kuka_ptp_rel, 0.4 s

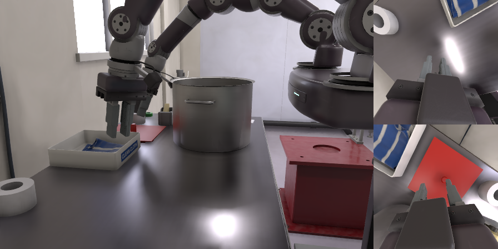R joints 11 54 20 59 29 35 -75, 635 -236 91, 31 23 -92, 66 -75 3, 50. L joints -3 42 7 95 1 27 -38, 536 165 135, 17 -2 -99, -63 -77 -9, 22. Torso joints 831. Base. Camera 268 770 315, 18 -95 -25, -98 -19 -1

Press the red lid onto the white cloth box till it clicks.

R: PTP_REL {A1 2.86, A2 0.74, A3 0.30, A4 -0.84, A5 3.82, A6 0.06, A7 0.28}
L: PTP_REL {A1 1.82, A2 -2.50, A3 0.96, A4 3.14, A5 0.10, A6 -1.55, A7 4.45}
